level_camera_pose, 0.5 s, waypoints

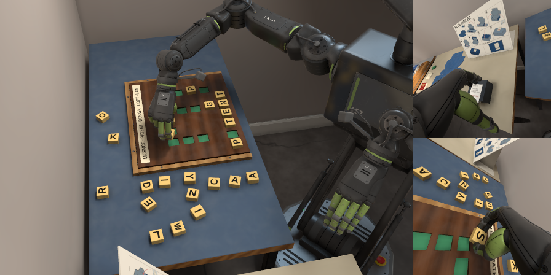R -116 937 957, -1 100 0, -20 0 -98, 29, tips 15 25 124, 23 69 125, 6 69 125, -10 42 56, -22 41 51. L 314 794 566, -1 100 0, 67 1 75, 96, tips 15 12 123, 21 -106 124, 4 -106 125, -13 -107 122, -28 -104 102. Base. Camera 1016, 0 71 70, 100 0 0
R471734489499600500480500402029t500500500i500500500m500500500r500500500l500500500 L579699391499600500567501575096t500500500i500500500m500500500r500500500l500500500 B500500500

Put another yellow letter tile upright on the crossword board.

R478737525500600500515500401015t502515496i499492498m501493498l501499501 L579698391
